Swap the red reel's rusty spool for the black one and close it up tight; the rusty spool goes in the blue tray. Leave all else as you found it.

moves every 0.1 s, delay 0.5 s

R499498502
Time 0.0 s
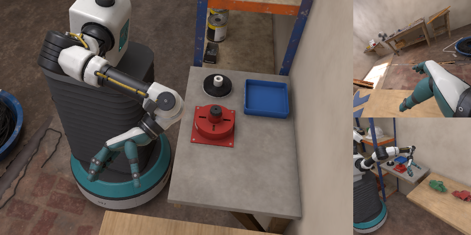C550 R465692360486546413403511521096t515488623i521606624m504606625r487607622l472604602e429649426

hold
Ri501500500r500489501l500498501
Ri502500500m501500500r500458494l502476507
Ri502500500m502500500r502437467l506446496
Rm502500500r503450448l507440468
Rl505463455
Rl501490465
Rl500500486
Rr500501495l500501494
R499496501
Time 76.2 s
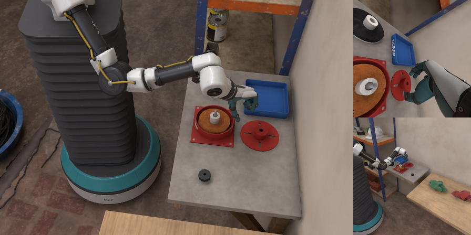C550 R551728449529593477572494569048t515515624i524579625m506579626r490540566l478539559e445704454

R499530502
R500530501
R499524501
R499516501
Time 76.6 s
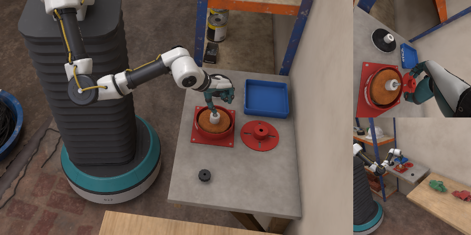C550 R536728453529593478572493569048t515515624i524579625m506579626r490540566l479539559e429701444

R499507501
R500501501
hold
hold
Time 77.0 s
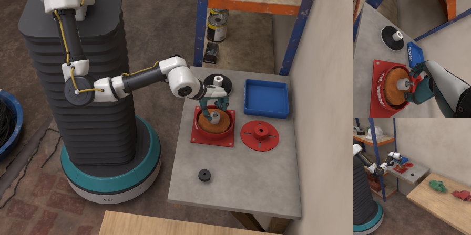C550 R536741453529593479571494570048t515515624i524579625m506579626r490540566l479539560e427706449

Rt500505500i500495500m500495500
hold
Rt500505500i500495500m500495500
Rt500504500i500495500m500494500
Rt500504500i500495500m500495500
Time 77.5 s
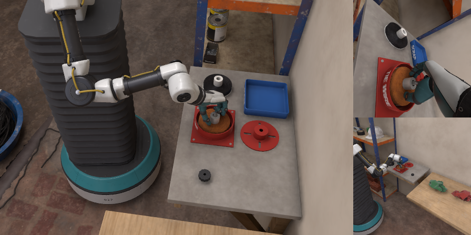C550 R536744453529593479571494570048t515515624i524579625m506579626r490540566l479539560e427707450

Rt500504500i500495500m500494500
Rt500505500i500495500m500494500
Rt500499500i500495500m500494500
Rt500502499i500499499m500499499
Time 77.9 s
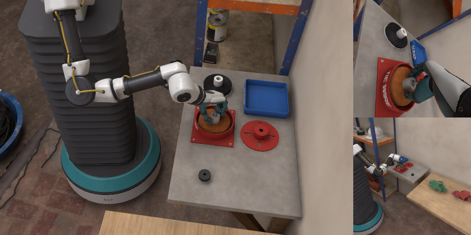C550 R536744453529593479571494570036t515521624i524572625m506572626r490540566l479539560e427707450

Rt501518495i499492497m500493496r500500499l500500499
Rt503533489i498486495m500487493r500500497l500500497
Rt504540484i498481494m499482492
Rt504538484r500500497l501500497
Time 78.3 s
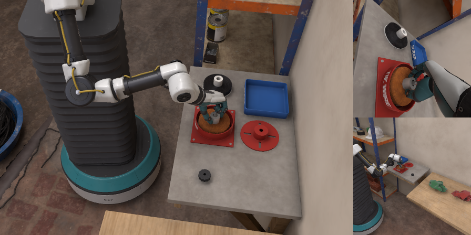C550 R536743454529593479571494570029t515522625i524567626m506566626r490540566l479539560e427707450

R500495502r500500497
R500492502i496481493l501501498
R500486501i496480493r500500497l500500498
R500477501
R500465501r500501497l500500498
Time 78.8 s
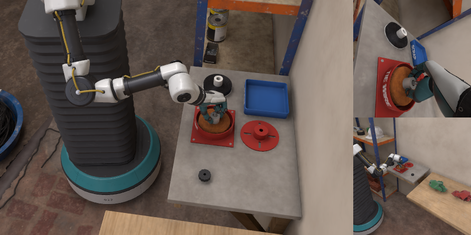C550 R536744453529593479571494570025t515526624i525567625m506565625r490540563l479539557e427707450

R499454502
R499451502
R501456503r499501498l500501499
R506467505500499500500
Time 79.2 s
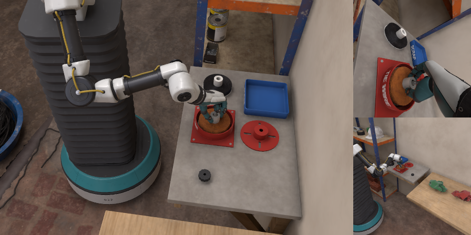C550 R536740453528593479571494570024t516526624i524567625m505565625r490540560l479540554e428706449

R513479509500498500500
R526490517500497499500r500502499l500501499
R536497524500496499500
R542503528500494500500
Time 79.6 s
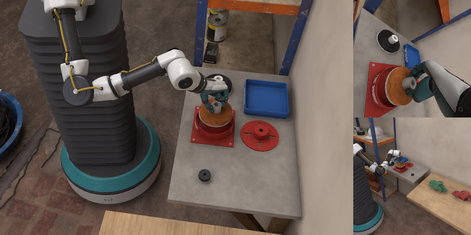C550 R536725453529593478571494570024t516526624i524567625m505565625r490541558l479540552e430698441

R544506529500494500500
R544508529500494500500
R542508528499494499500
R542508528499494499500
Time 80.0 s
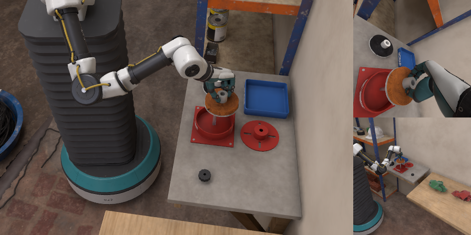C550 R544719458530593480569494572024t516526624i524567625m505565625r490543556l478542551e443704453

R542508528500494499500
R539508526500495499500
R535510523499495499500
R525510518
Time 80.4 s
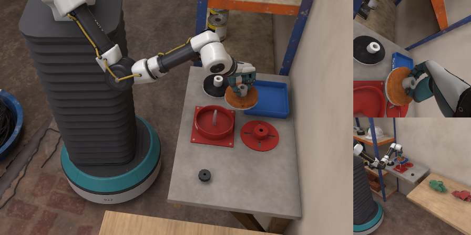C550 R565724471531594483561494579024t516526624i524567625m505565625r490543556l478542551e463704474

R515508511500498499500t502536485i497479493
R506504505
hold
hold
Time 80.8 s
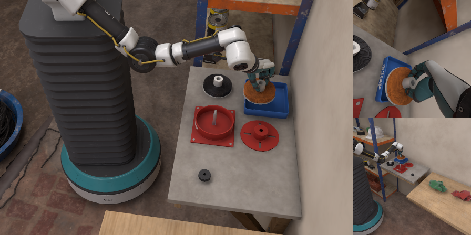C550 R580729480532594485556494583024t516526624i524567625m505565625r490543556l478542551e479693486

hold
hold
hold
R498495500
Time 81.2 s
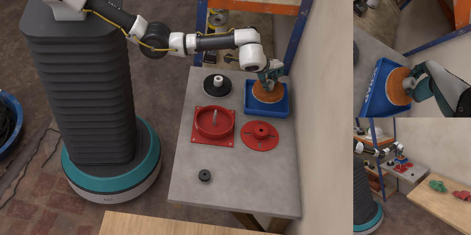C550 R587734485533594486553494585024t515526624i525567625m505565625r490543556l478542551e483687489

hold
R497495500
hold
hold
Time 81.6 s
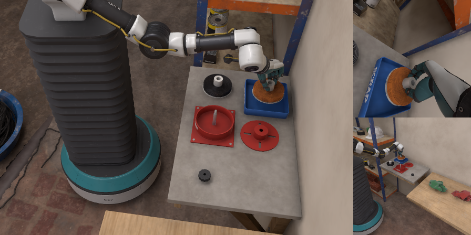C550 R587734484533593486553494584024t515526624i525567625m505565625r490543556l478542551e483688489

hold
R499503502501500501500
R499511502501500502500t504536485i496479492
R499516501502500502500
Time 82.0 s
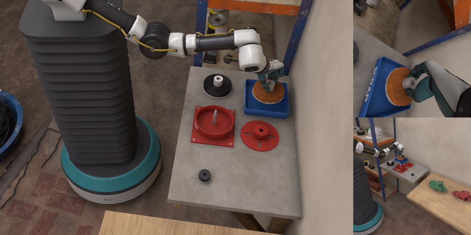C550 R586734484533593486553494584024t515526624i525567625m505565625r490543556l478542551e483688488

R499515501501500502500
R499511500
R498507502500500500500
R497504502
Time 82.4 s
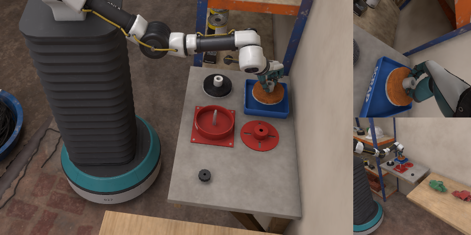C550 R587738484531594487553494584024t515526624i525567625m505565625r490543556l478542551e484686489

R497501502
hold
R497496501
hold
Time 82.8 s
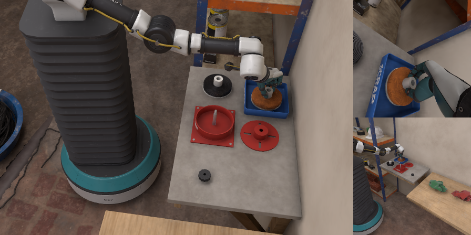C550 R587744484529595488553494584024t515526624i525567625m505565625r490543556l478542551e487681489

hold
hold
hold
R496497501
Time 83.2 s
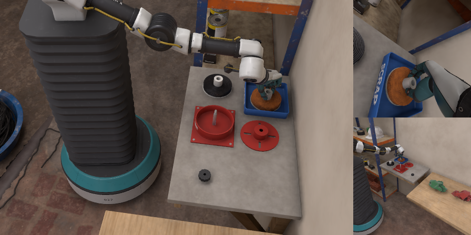C550 R587746484530595488553494584024t515526624i525567625m505565625r490543556l478542551e488679489

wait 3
Ri496478492
R498498502t503528490i497483494m501487494
Rt501510498i499494499m501495499
Rt500499500i500501500m500501500
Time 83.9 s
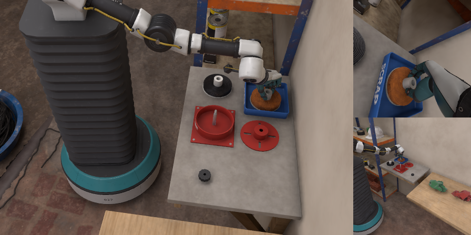C550 R587746484530595488553494584024t515526624i525567625m505565625r490543556l478542551e487680489

R497497501t500498500i500503500m499503500
R497496501t500496500i500505500m499505500
R497490501t500489500i500513500m500513500r500498504l500498504
R497483501t500491500i499509500r500499503l500499503
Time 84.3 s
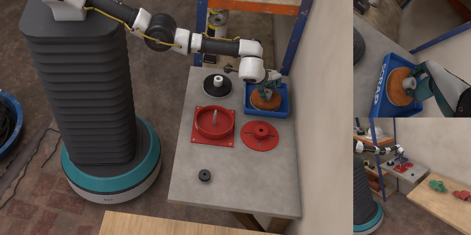C550 R587746484530595488554494584025t515525624i525567625m506565625r490543556l478542551e488679489

R496476502t500495500i499505500m501507500r500498506l501498505
R494473503m501501500l501500503
R486477506500499500500t500501500i500499500r500500504l500500503
R477483510500498500500r500500502l500500502
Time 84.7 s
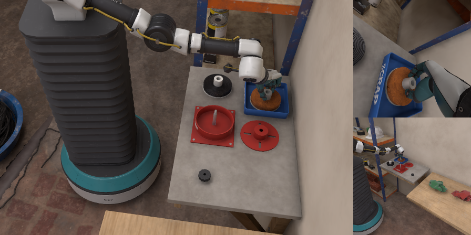C550 R587744484530595488553494584038t515519624i525574626m505572625r490543557l478541552e487681489

R467489514500497500500r500500502
R459493518500497500500r500500502l500500501
R453497520500497500500r500500502l500500501
R449500522500497500500
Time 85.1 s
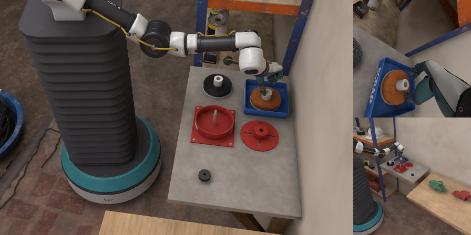C550 R584735485530595488553494585049t515514624i524579626m506578625r490541563l478540557e482689488

R447501522500496500500r500499501
R447503523500496500500
R453505521500497501500l501499501
R464509516500498501500
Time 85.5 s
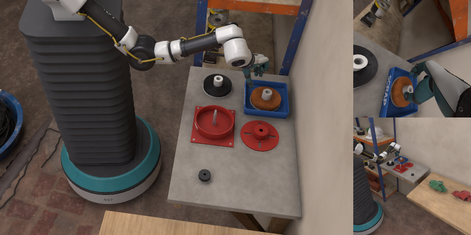C550 R566732493531594489549494587048t515515624i524578626m506578625r490541565l478540559e468705488

R479509510
R491505505500499500500
R498501502
hold
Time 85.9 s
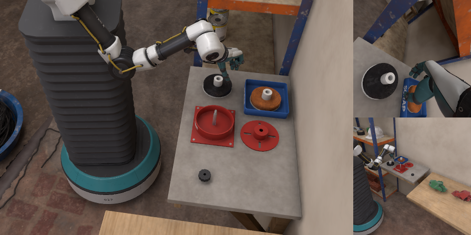C550 R545734501532594490545494589048t515515624i524578626m506578625r490540566l479539559e450717491

R499499501
R499501501
R499509501
R500517501500500501500
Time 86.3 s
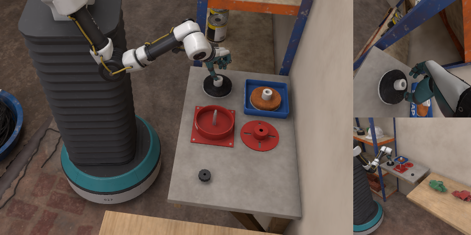C550 R542736502532594490545494589048t515515624i524578626m506578625r490540566l479539560e445719493

R500519501
R500517501
R499513501
R499509501
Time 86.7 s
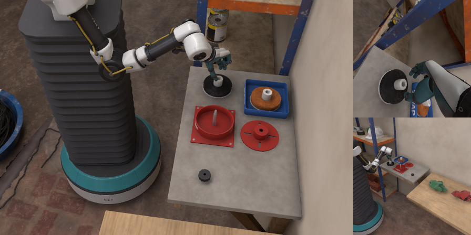C550 R542739502532594490544494589048t515515624i524578626m506578625r490540566l479539560e445719493

hold
hold
hold
hold
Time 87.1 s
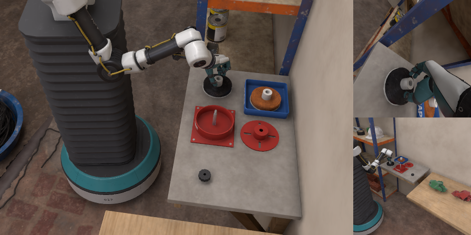C550 R542745502531595490545494589048t515515624i524578626m506578625r490540566l479539560e443720493

hold
R500499501
R501499501
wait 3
Rt500505500i500495500m500495500
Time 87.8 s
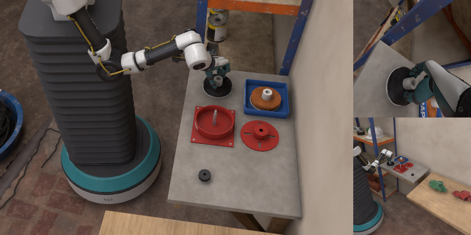C550 R542747502531595490545494589048t515515624i524578626m506578625r490540566l479539560e443720493

hold
Rt500505500i500495500m500495500
Rt500504500i500494500m500495500
Rt500504500i500494500m500495500
Rt500504500i500494500m500495500
Rt500504500i500497500m500495500
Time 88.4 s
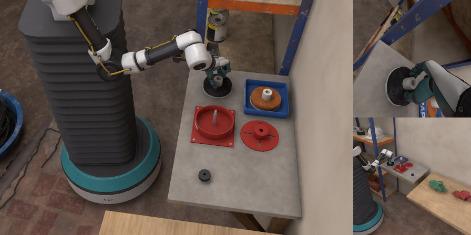C550 R542747502531594490545494589043t515517624i524575626m506576625r490540566l479539560e443720493

Rt501500500i500499500m500495500
Rt500499500m500495500
Rt501510498i499493498m500496498r500500499l500500499
Rt502525493i498486496m500489495r500500497l500500498
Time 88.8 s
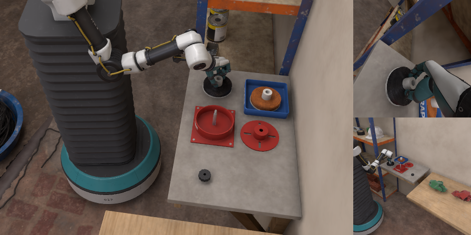C550 R542747502531594490545494589031t515523624i524569626m506568625r490540566l479539560e443720493

Rt503530490i498484495m500487493l501500497
R498497501m499487494r500500497
R498495501i497484495r500500497l501501497
R499490501t503530490i497483495m499486494r500500497
R499483501t503533487i497481494m500484493r500500497l500500498
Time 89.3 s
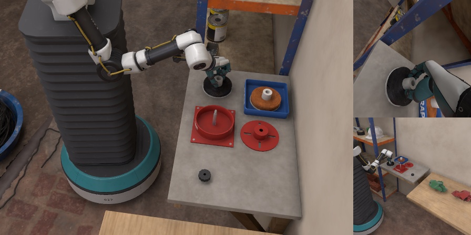C550 R542747502531595490545494589026t515525624i524567625m506565625r490540565l479539559e443720493

R500473499t504537485i497479493m500483492r500500497l500500498
R498460494t503538484i497479492l500500498
R497453486r500501498l500501498
R495457475r500501498
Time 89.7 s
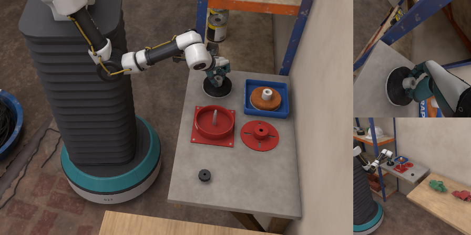C550 R542747502531595490545495589025t515526624i524567625m505564625r490540562l479539555e443720493

R494466463500499500500l500501499
R493474453
R491481447r499501499l500501499
R490486444
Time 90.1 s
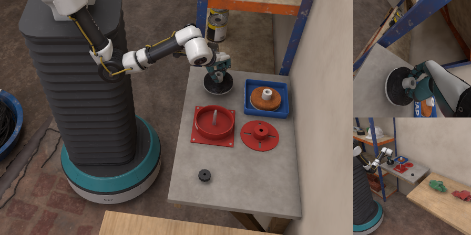C550 R542735500531594490545494589024t516526624i525567626m506564625r490540559l479540553e446718488

R491487445
R492489448r500502499
R493493456
R494498468
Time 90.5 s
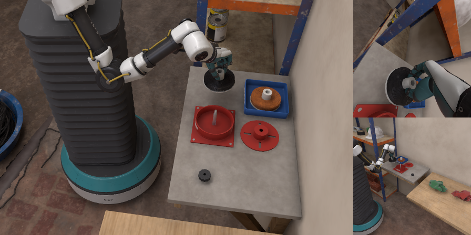C550 R539723481531594491544495590024t515526624i525566625m506564625r490541557l478541551e444710463

R496501481
R498500493
hold
hold
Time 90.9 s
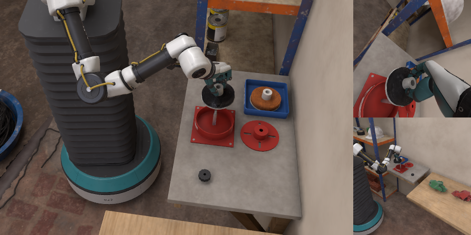C550 R536721459531595491544494590024t515526624i525566625m506564625r490543556l478541551e436695440

hold
R498500501
R498505501
R498509502500500501500
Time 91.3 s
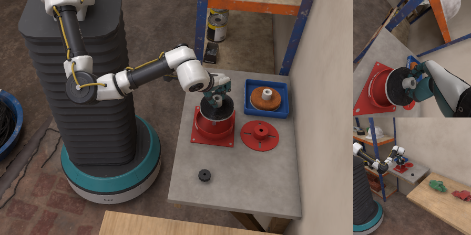C550 R536722453531595491544494590024t515526624i525566625m506564625r490543556l478541551e435692437

R499510502500500502500
R499515502500500503500
R499520501500500503500
R499523501500500502500
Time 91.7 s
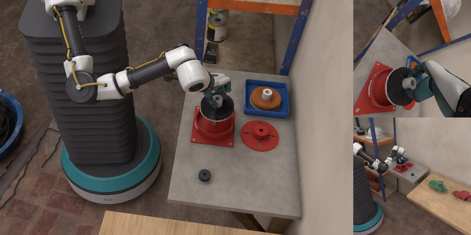C550 R536723453531595491544494590024t515526624i525566625m506564625r490543556l478541551e434692438

R499523501
R499520501t505538483i496479492
R499514501
R499508501
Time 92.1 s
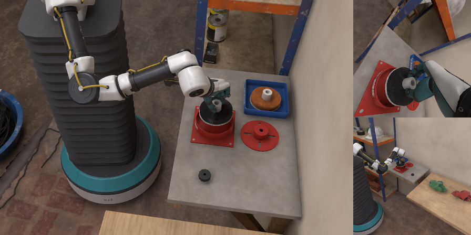C550 R536732453528596491544496590024t515526624i525566625m506564625r490543556l478541551e436697442

R498504501
hold
hold
R499497502
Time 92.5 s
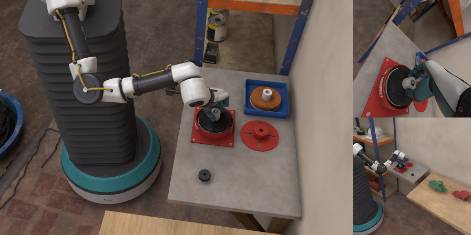C550 R536742453527596491544496590024t515526624i525566625m506564625r490543556l478541551e436701446

hold
R499499501t503529490i497484495m500488495
R499498501t501511498i499494499m500496499
Rt500499500i500501500m500501500
